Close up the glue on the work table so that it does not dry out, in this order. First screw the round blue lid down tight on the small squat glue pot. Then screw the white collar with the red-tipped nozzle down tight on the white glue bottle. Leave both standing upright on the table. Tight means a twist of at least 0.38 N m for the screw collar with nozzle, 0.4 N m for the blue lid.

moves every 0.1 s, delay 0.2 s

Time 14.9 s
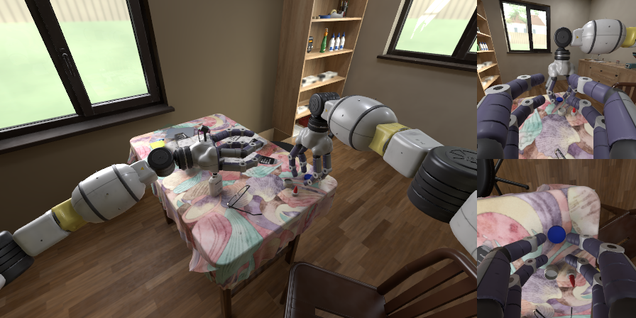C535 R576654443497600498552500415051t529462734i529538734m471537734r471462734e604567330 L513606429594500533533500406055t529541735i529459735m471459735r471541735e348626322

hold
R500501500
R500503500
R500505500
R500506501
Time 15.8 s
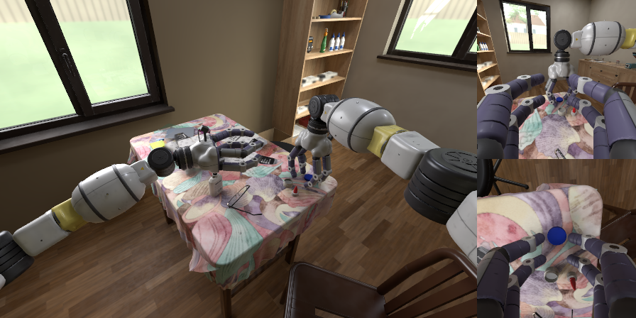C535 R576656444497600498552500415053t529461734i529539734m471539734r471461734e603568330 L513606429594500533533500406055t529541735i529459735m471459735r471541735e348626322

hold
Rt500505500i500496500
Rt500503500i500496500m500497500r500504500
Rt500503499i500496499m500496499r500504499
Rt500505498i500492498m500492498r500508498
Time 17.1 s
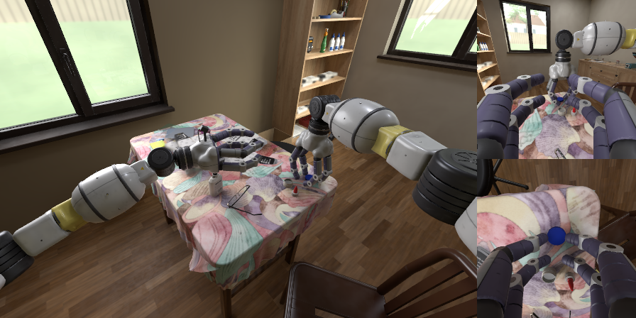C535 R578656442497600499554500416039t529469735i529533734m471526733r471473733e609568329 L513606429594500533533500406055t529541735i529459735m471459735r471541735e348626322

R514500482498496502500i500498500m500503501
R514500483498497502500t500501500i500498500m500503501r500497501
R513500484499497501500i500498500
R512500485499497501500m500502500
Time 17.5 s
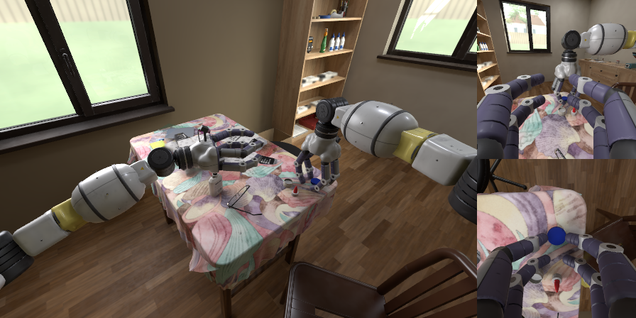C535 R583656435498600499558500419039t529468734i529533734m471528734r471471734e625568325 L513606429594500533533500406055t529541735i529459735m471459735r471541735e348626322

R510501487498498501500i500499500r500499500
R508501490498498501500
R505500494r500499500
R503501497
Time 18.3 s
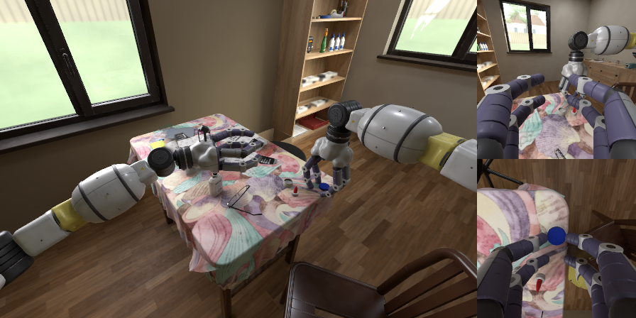C535 R590656427497600498562500422040t529468735i529534735m471530734r471469734e638568320 L513606429594500533533500406055t529541735i529459735m471459735r471541735e348626322

Rt500493500i500507500m500507500r500492500
Rt500494500m500507500
R500500500i500502499
hold
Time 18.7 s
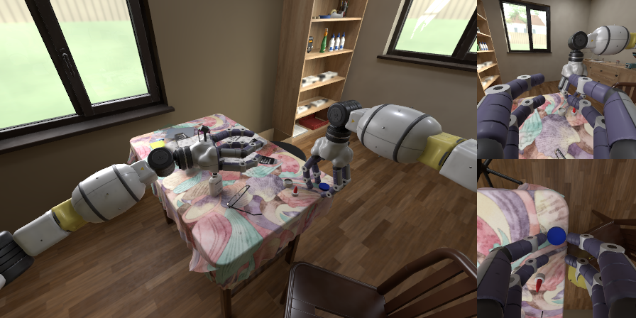C535 R590656427497600498562500422051t529462735i529539735m471535734r471464734e637568320 L513606429594500533533500406055t529541735i529459735m471459735r471541735e348626322

Ri500499500
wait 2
Rt500501500
R501500500501500502500
R501500500502500504500
R502502500m500500501
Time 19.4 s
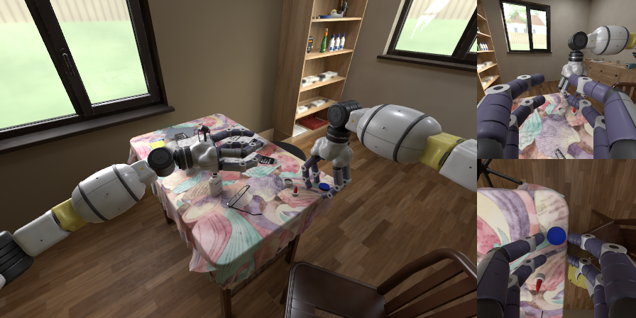C535 R590656427497600498562500422053t529460735i529539735m471539734r471461734e638568319 L513606429594500533533500406055t529541735i529459735m471459735r471541735e348626322

R500503500
R499503501
R500500500t500499500
Rt500498500
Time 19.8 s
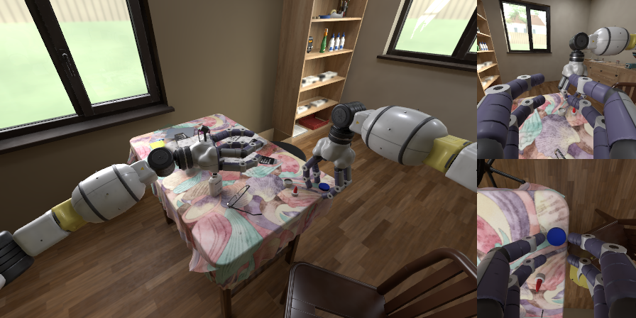C535 R590657427494600500562504422052t530462735i529539735m471539735r471461734e641569318 L513606429594500533533500406055t529541735i529459735m471459735r471541735e348626322

hold
hold
hold
hold
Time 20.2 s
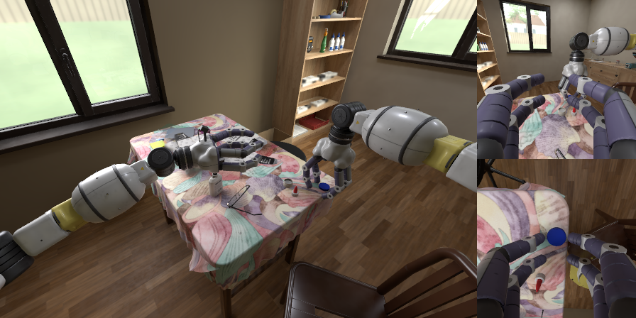C535 R590657427494600500562504422053t530461734i529539735m471539735r471461734e641569318 L513606429594500533533500406055t529541735i529459735m471459735r471541735e348626322

Rt500501499i500497499m500497499r500502499
Rt500504499i500493498m500492498r500507498
Rt500506499i500491498m500490498r500509498
Rt500501501i500498501m500498501r500501501
Rt500509501i500498501m500498501r500506502
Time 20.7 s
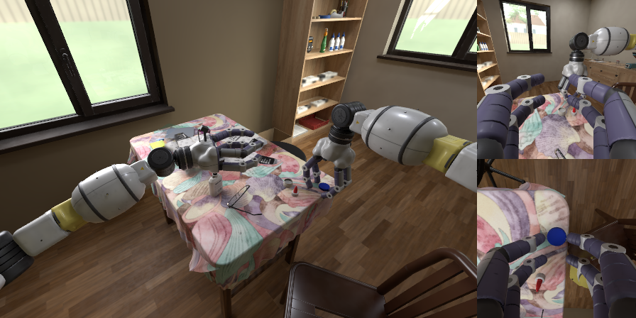C535 R590657427494600500562504422044t530464734i529533733m471533733r471467733e640569318 L513606429594500533533500406055t529541735i529459735m471459735r471541735e348626322

Rt500498501i500503501m500497501r500501502
R500501500t500497500r500504500
Rt500502500i500498500m500499500
Rt500508499i500493499m500497499r500505499
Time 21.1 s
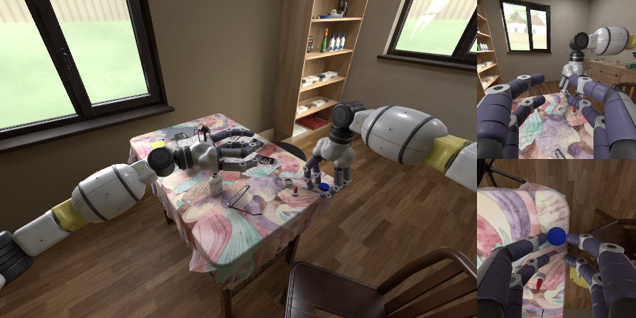C535 R590657427494600500562504422044t530465735i529535735m471530734r471470735e640569318 L513606429594500533533500406055t529541735i529459735m471459735r471541735e348626322

Rt500510498i500489497m500493497r500509497
R500501500t500510497i500488497m500491497r500510497
Rm500494498
Ri500487497m500496499r500504499
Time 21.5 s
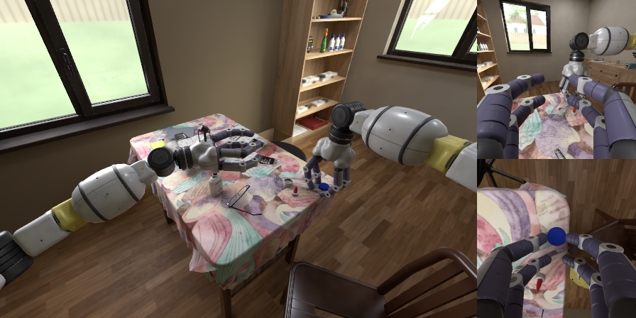C535 R590657427494600500562504422040t530468735i529534734m471525733r471476733e641569318 L513606429594500533533500406055t529541735i529459735m471459735r471541735e348626322

hold
Ri500488497m500499500
R501501499
R502500497
R503500497
R502500498
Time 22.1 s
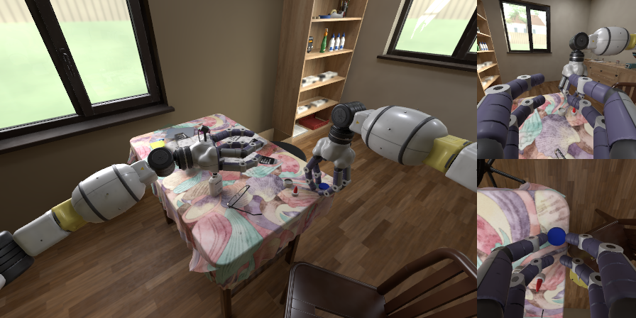C535 R590657427494600500562504422040t530468735i529533735m471520731r471481731e641569318 L513606429594500533533500406055t529541735i529459735m471459735r471541735e348626322

Rt500505499i500493498
Rt500501500i500499500
Rt500498500i500502500m500502500r500498500
Rt500496500i500504500m500504500r500495500
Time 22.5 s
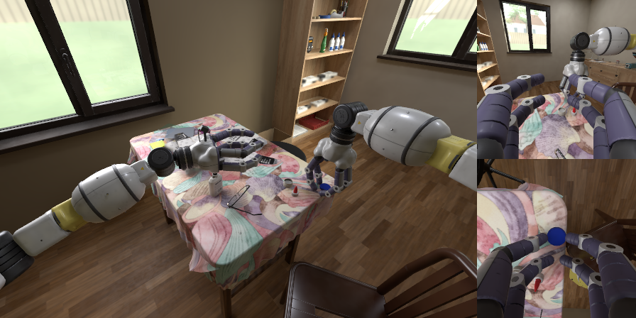C535 R591657426494600500562504422040t530468735i529533735m471520731r471481731e642569318 L513606429594500533533500406055t529541735i529459735m471459735r471541735e348626322

Rt500492499i500508499m500514501r500485501
Rt500492500m500515502r500484502
Rt500497500i500502500m500513502r500487502
Rt500501500m500507502r500492502
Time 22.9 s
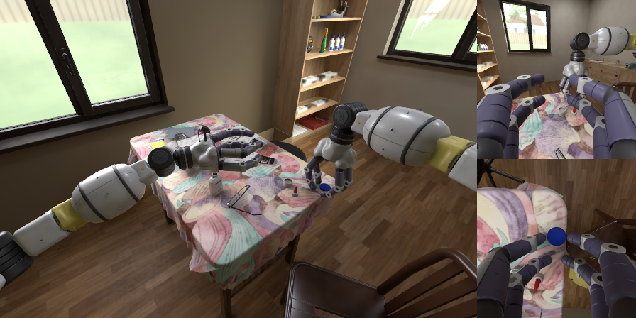C535 R591657426494600500562504422056t530460734i529541734m471531732r471469732e642569318 L513606429594500533533500406055t529541735i529459735m471459735r471541735e348626322

R500500500501500502500m500504501
R501501500502499504500
R502502499503499506500
R503502499503500507500
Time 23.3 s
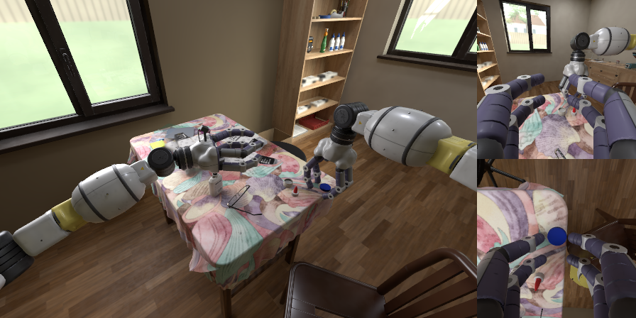C535 R591657426492600500562505422054t530460734i529540735m471538734r471462734e643569317 L513606429594500533533500406055t529541735i529459735m471459735r471541735e348626322

R502502499503500507500
hold
hold
hold
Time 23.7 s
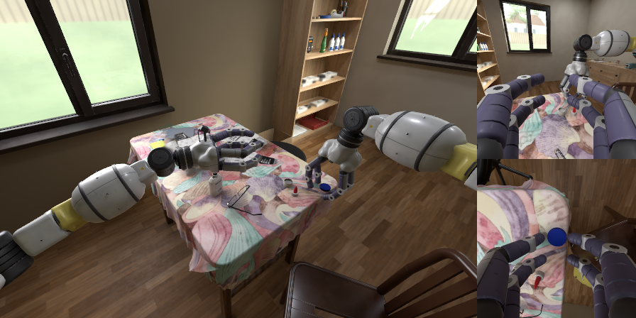C535 R591657426483599505562514423054t530461734i529540735m471539734r471462734e649572314 L513606429594500533533500406055t529541735i529459735m471459735r471541735e348626322

Rt500505500i500495500m500496500r500504500
Rt500512500i500488500m500489500r500511500
Rt500511500i500488500m500489500r500511500
Rt500499499i500498498m500500499r500500499
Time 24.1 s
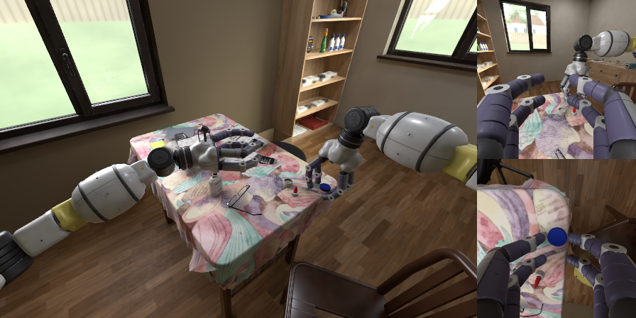C535 R591657426483598505562514423045t530466735i529537735m471535734r471465734e650572313 L513606429594500533533500406055t529541735i529459735m471459735r471541735e348626322

R500501500t500499498i500494496m500500498r500500498
Rt500500498i500493496m500500498r500500498
Rt500507499i500488498m500493499r500507499
Rt500505500i500491499m500496500r500504500
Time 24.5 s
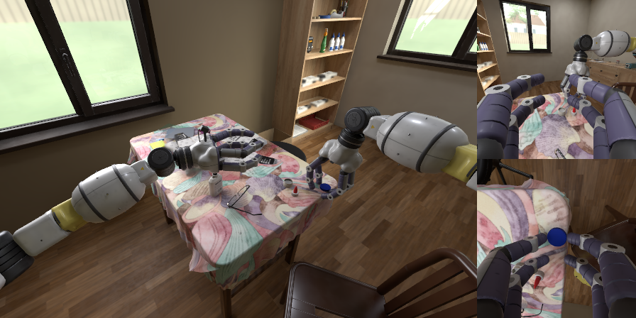C535 R591657426483598505562514423043t530467733i529535734m471531732r471470733e650572313 L512606429594500533533500406055t529541735i529459735m471459735r471541735e348626322

Rt500505499i500491498m500497500r500504500
Rt500506498i500489497m500496499
Ri500488497m500495499r500503499
Rt500507498r500503499
R499498501
R499496501
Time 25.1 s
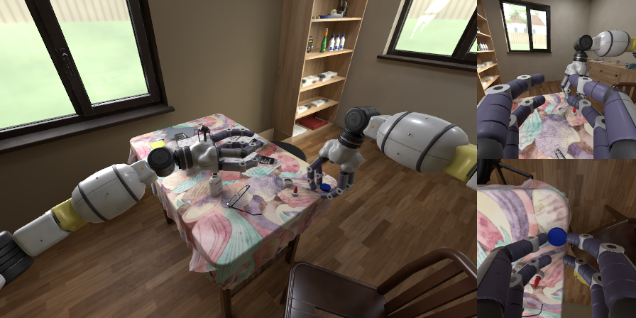C535 R591657426483598504562514423041t530468734i529534734m471528733r471475732e650572313 L512606429594500533533500406055t529541735i529459735m471459735r471541735e348626322

R499492502
R498489503
R496491505
R493495508
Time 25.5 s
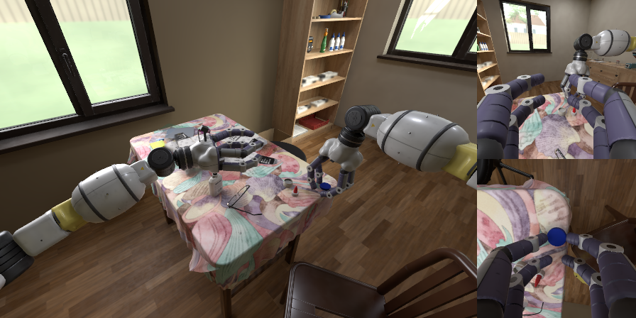C535 R591656426483598505562514423040t530468734i529534734m471524732r471477731e650571313 L513606429594500533533500406055t529541735i529459735m471459735r471541735e348626322

R491498510
R491498510
R494498508
R496499506
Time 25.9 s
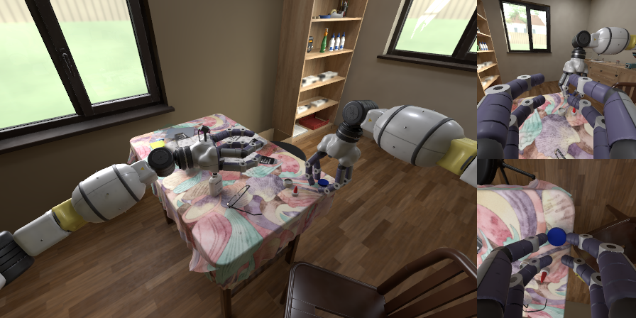C535 R588653429483598504562514423040t530468734i529534734m471524732r471477731e646570316 L513606429594500533533500406055t529541735i529459735m471459735r471541735e348626322

hold
hold
hold
R499492501500502500500
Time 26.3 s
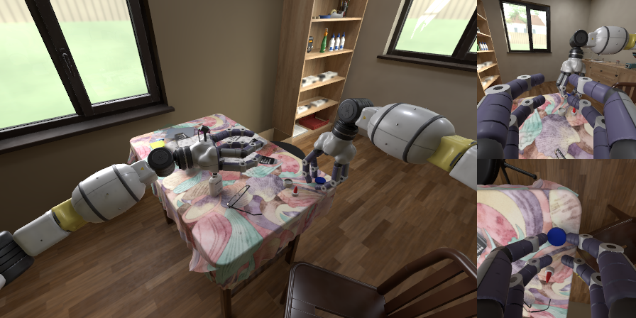C535 R586652432483598504562514423040t530468734i529534734m471523732r471477731e642570318 L513606429594500533533500406055t529541735i529459735m471459735r471541735e348626322

R496485501500505500500
R485481502500512500500
R474484503500519500500
R467490505500521500500
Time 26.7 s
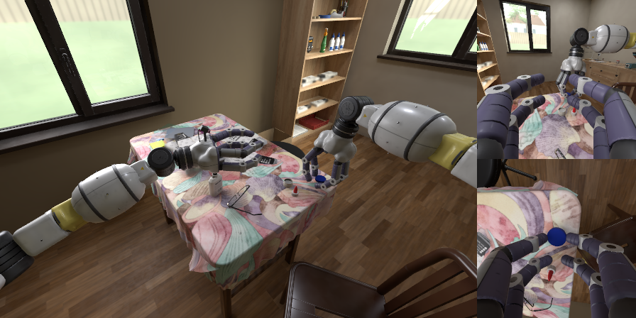C535 R586649432483598505559514420040t530468734i529534734m471523732r471477731e642568318 L513606429594500533533500406055t529541735i529459735m471459735r471541735e348626322

R465494505500522500500
R465495506500522500500
R465496506500521500500
R465497506500521500500
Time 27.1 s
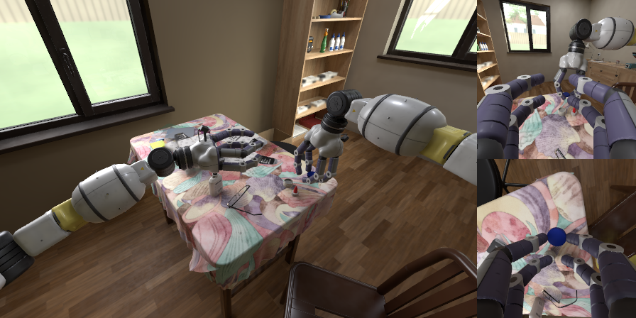C535 R571644434486598510528514405040t530468734i529534734m471523732r471477731e635565321 L513606429594500533533500406055t529541735i529459735m471459735r471541735e348626322

R466498505501522500500
R467498505501522500500
R467499506501521501500
R470500505500516501500
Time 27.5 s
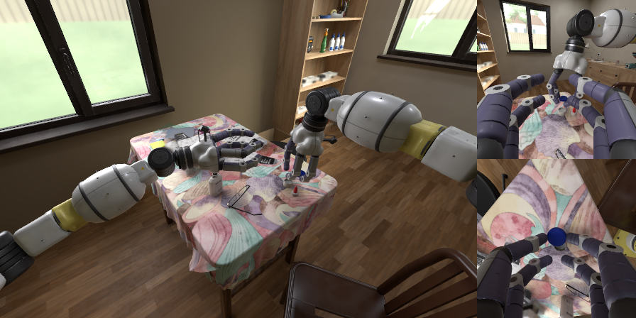C535 R559643437490599514500514401040t530468734i529534734m471523732r471477731e628563324 L513606429594500533533500406055t529541735i529459735m471459735r471541735e348626322

R475501503500512500500
R483504502
R490506501501501500500
R496505500
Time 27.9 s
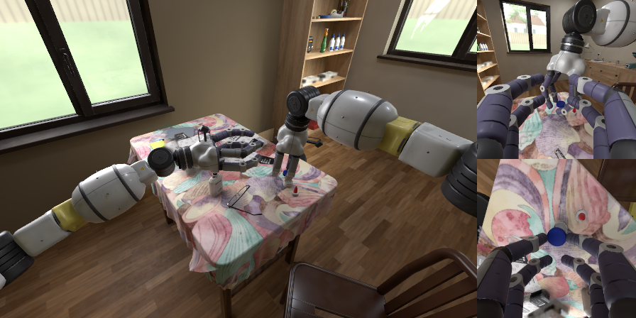C535 R545643439494599516472514405040t530468734i529534734m471523732r471477731e615562327 L513606429594500533533500406055t529541735i529459735m471459735r471541735e348626322

R499502500
hold
hold
hold
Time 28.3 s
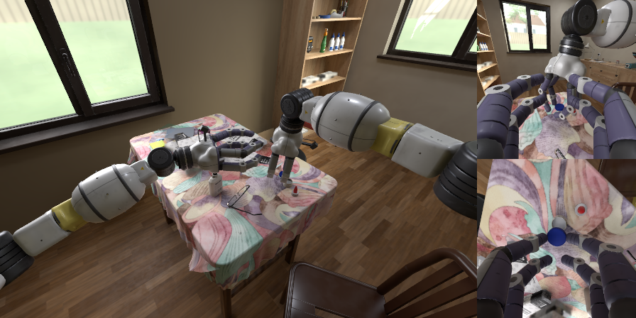C535 R543645439494598517472514405040t530468734i529534734m471523732r471477731e615563328 L513606429594500533533500406055t529541735i529459735m471459735r471541735e348626322

hold
hold
R502501499
R504503498
R505504498
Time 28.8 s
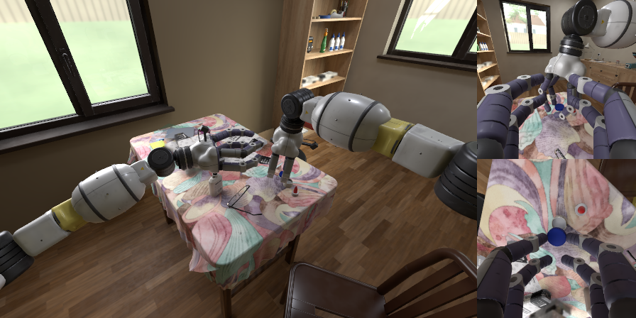C535 R544645439494598517473514405040t530468734i529534734m471523732r471477731e615563327 L513606429594500533533500406055t529541735i529459735m471459735r471541735e348626322

R504504499
R504503499
R505503498
R505504498
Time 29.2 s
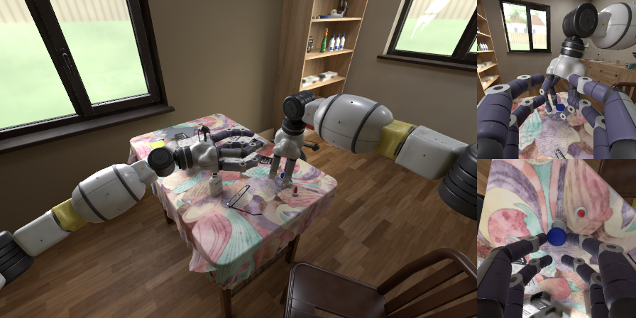C535 R545646438494598517473514405040t530468734i529534734m471523732r471477731e617564327 L513606429594500533533500406055t529541735i529459735m471459735r471541735e348626322

R504504499
R503504499
R504503499
R504504498
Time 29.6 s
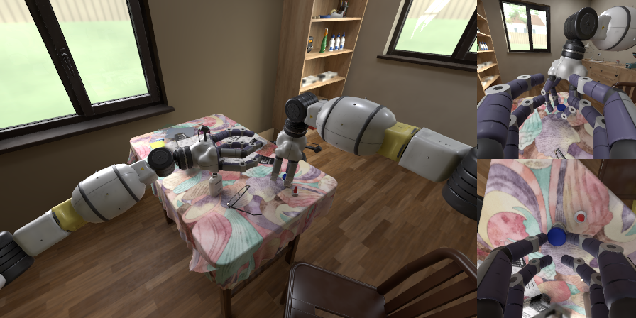C535 R547648438494598517473514405040t530468734i529534734m471523732r471477731e620565326 L513606429594500533533500406055t529541735i529459735m471459735r471541735e348626322

R504504499
R502505499
R501505500
R500506500
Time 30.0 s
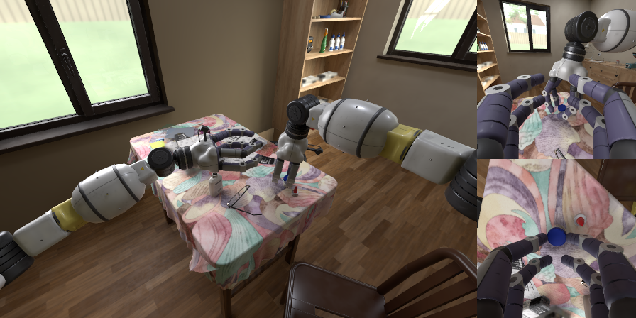C535 R549650437494598517473514405040t530468734i529534734m471523732r471477731e621566326 L513606429594500533533500406055t529541735i529459735m471459735r471541735e348626322

R500506500
R500506500
R500505500500501500500
R500506500
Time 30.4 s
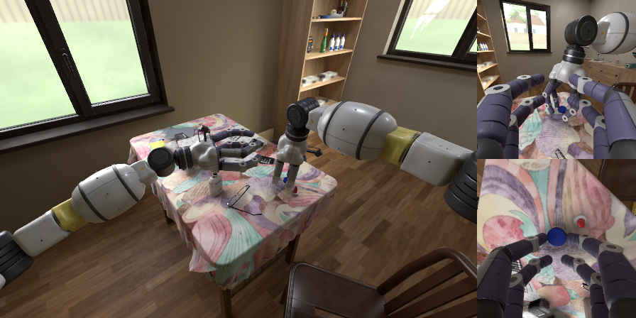C535 R549652437494598517473514405040t530468734i529534734m471523732r471477731e621567326 L513606429594500533533500406055t529541735i529459735m471459735r471541735e348626322

R500500500500500500500
hold
hold
hold
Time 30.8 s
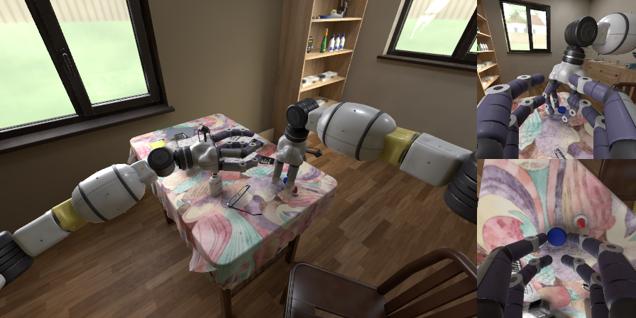C535 R549652437494598517472515405040t530468734i529534734m471523732r471477731e621567326 L513606429594500533533500406055t529541735i529459735m471459735r471541735e348626322

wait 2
Rt500505499i500493498
Rt500501500i500498500
Rt500499500i500502500m500502500r500498500
Rt500497500i500504500m500504500r500496500
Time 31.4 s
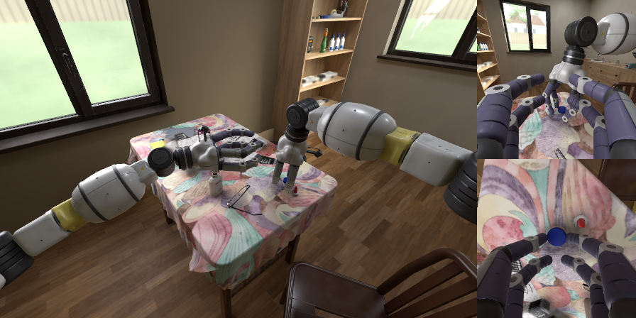C535 R549652437494598517472514405041t530467734i529534735m471523732r471477731e621567326 L513606429594500533533500406055t529541735i529459735m471459735r471541735e348626322

Rt500493500i500506500m500510501r500490501
Rt500492500i500506500m500512502r500488502
Rt500496500i500502500m500511502r500489502
Rr500492502
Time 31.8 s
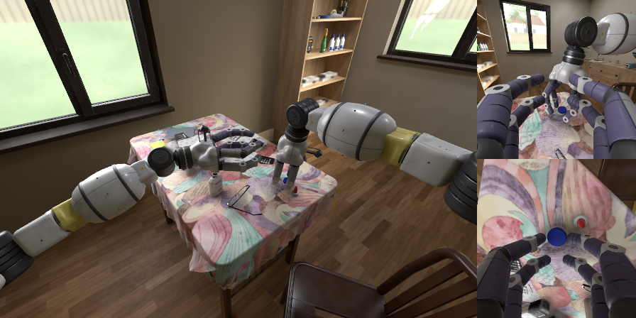C535 R549652437494598517472514405054t530460735i529540735m471532733r471469732e621567326 L513606429594500533533500406055t529541735i529459735m471459735r471541735e348626322

Rt500501500m500504501
hold
hold
R501500501497500504500
R502500502494500508500r500499500
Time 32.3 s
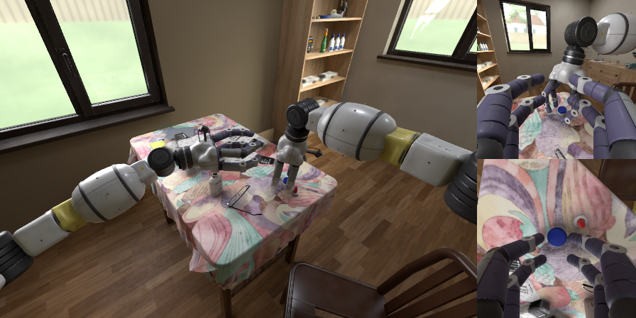C535 R549652437494598517472514405055t530460735i529540735m471539734r471461734e621567326 L513606429594500533533500406055t529541735i529459735m471459735r471541735e348626322

R503501502492500510500
R502501502493499509500t500506500i500494500m500494500r500505500
R500500501496499505500t500512500i500487500m500488500r500511500
Rt500512500i500487500m500488500r500511500
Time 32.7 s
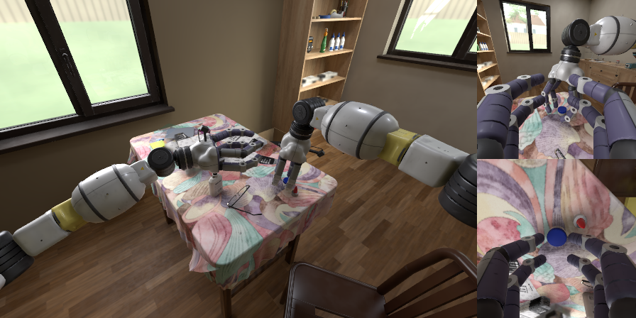C535 R549653437483598507471502404055t530460735i529540735m471539735r471461734e618570327 L513606429594500533533500406055t529541735i529459735m471459735r471541735e348626322

R499500500t500503500i500498500m500488500r500512500
Rt500506498i500490497m500494498r500505498
Rt500517493i500474490m500481492r500518492
Rt500528489i500459483m500469485r500530486
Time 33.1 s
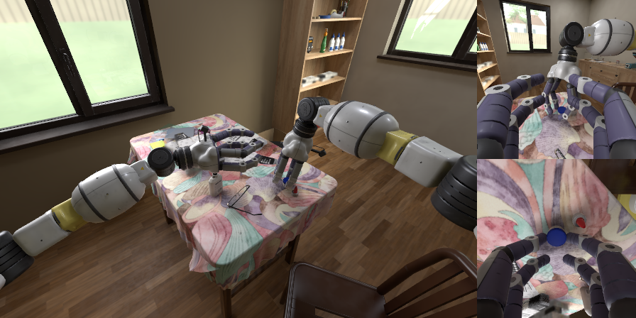C535 R549652437480598505472499404042t530467735i529535736m471525735r471474734e617570327 L513606429594500533533500406055t529541735i529459735m471459735r471541735e348626322

Rt500531487i500454480m500468484r500532485
Rt500532487i500453479m500478489r500522490
R500504500
R501508501500502500500m500479490
